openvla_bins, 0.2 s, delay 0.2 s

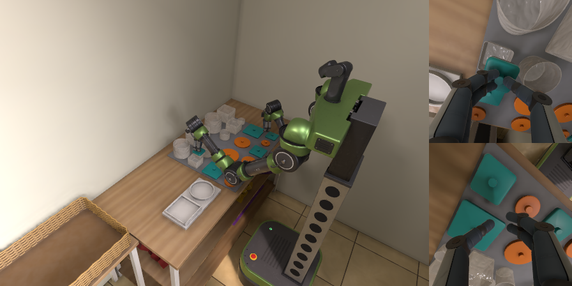R 355 -100 1944, -5 78 63, 10 63 -77, 19, tips 0 -19 146, 12 18 147, -12 18 147. L -94 32 1683, -5 78 63, 34 -58 74, 7, tips 0 13 144, 12 -11 146, -12 -12 146. Base. Camera 2009, 5 -78 -63

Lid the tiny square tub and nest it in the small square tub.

128 128 128 128 128 128 40 128 128 128 128 128 128 128 128 128 120 130 126 128 127 127 0 128 128 128 128 128 128 128 128 128 128 128 128
